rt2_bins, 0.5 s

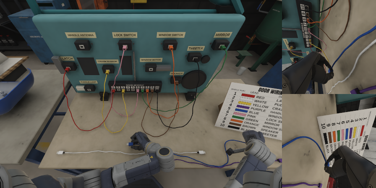R 325 -613 65, -11 -70 -71, 99 -16 0, 3, tips 15 34 124, 16 61 125, 7 44 64, -10 41 57, -22 41 52. L 327 44 51, -3 71 -70, -100 -5 0, 4, tips 15 -34 124, 16 -62 125, 7 -44 66, -9 -41 58, -21 -40 53. Base. Head 0 48. Camera 110 -2 711, 67 0 -74, 0 -100 0

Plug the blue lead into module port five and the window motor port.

0 132 213 161 128 128 146 255 128 128 128 128 128 128 128 129 127 128 130 127 128 128 128 136 127 144 128 128 128 255 128 128 128 128 128 128 128 127 128 127 127 128 128 127 127 128 128 128 128 128
